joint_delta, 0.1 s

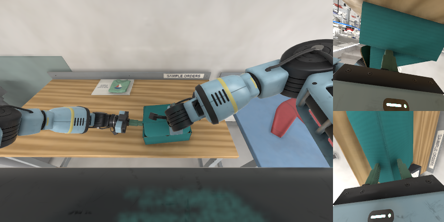R joints 110 15 -118 118 53 -71 18, 422 -28 170, 52 5 -86, 85 10 52, 47. L joints 88 42 -126 79 -159 -50 43, 459 139 102, 5 -97 -25, 100 5 -1, 0. Torso joints 504. Base. Head 0 50. Camera 106 0 625, 65 0 -76, 0 -100 0

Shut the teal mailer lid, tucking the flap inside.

R497499499489494505496499 L501496493497495508504500 B500500500
